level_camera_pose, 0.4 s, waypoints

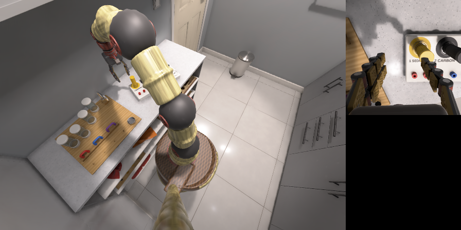R -342 614 611, 1 100 1, 77 -1 64, 69. Base. Camera 795, 0 89 45, 100 0 0
R414654403501600501577499564069 B500500500

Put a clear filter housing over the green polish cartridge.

R383648380500600500568499574074
